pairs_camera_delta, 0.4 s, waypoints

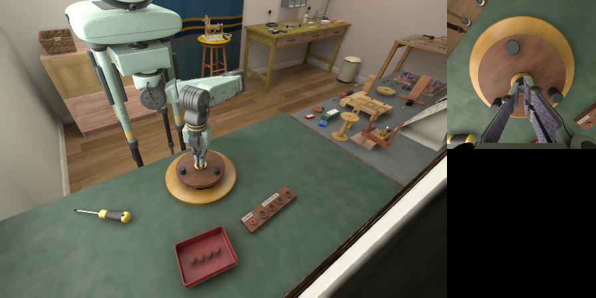R -87 39 745, -2 74 67, 98 15 -14, 7. Base. Camera 619, 2 -74 -67

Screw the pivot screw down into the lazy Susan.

position x=+0 y=+1 z=+1 grip=+12 | base forward=+0 left=+0 turn_left=+0.0
